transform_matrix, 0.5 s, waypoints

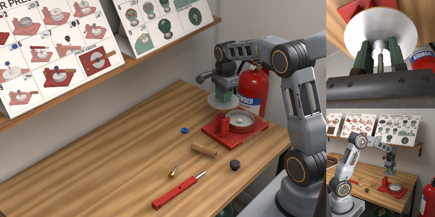R 492 -167 168, -1 0 -100, 95 -31 -1, 29. Base. Camera -263 987 1068, 55 -60 -57, -74 -68 0
matrix: 0.310 0.951 -0.006 0.492 0.951 -0.310 0.001 -0.167 -0.001 -0.006 -1.000 0.168; gripper: 0.029
base: 0.000 0.000 0.000

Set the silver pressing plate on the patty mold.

matrix: 0.311 0.950 -0.009 0.453 0.950 -0.311 -0.002 -0.238 -0.005 -0.008 -1.000 0.103; gripper: 0.000
